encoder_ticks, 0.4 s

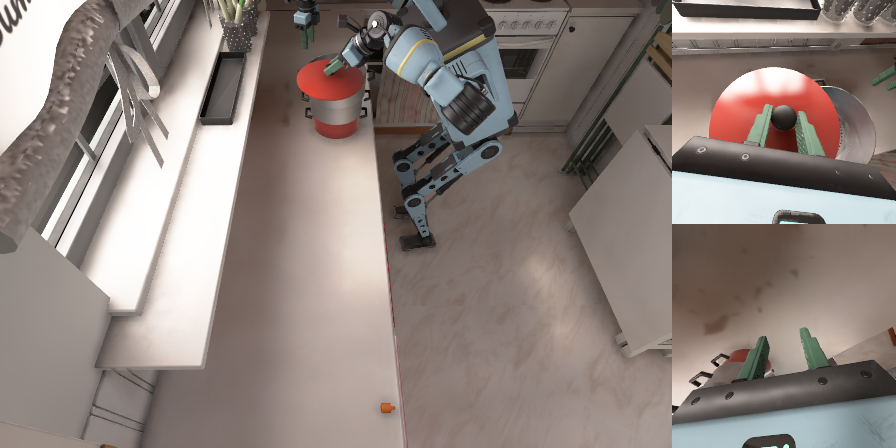R joints 151 32 -105 87 -65 93 -98, 540 -172 193, 0 1 -100, -48 -88 -1, 44. L joints -2 122 70 121 102 -64 -140, 486 205 320, 65 -31 -69, -44 -90 -1, 33. Torso joints 357. Base. Camera 574 1244 971, -6 -58 -81, -100 10 0
3766,2409,857,3043,1314,3103,930,44,2028,3433,2839,3430,3206,1325,451,33,357,0,0,2048

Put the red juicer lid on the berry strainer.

3764,2410,856,3044,1313,3102,930,44,1948,3537,2902,3438,3240,1432,404,23,359,0,0,2048
